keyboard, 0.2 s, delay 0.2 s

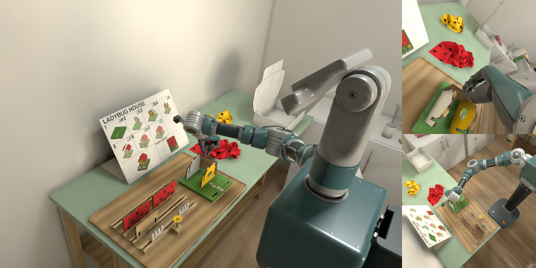R 74 768 1049, 5 100 -4, 60 0 80, 0, tips 15 41 125, 24 52 126, 6 51 126, -10 40 66, -21 39 60. Base. Camera 903, 4 54 84, 100 -7 0

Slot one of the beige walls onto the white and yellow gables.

> f9 thumb -1 -6 2 index 1 3 1 middle 1 3 1 ring 0 0 -2
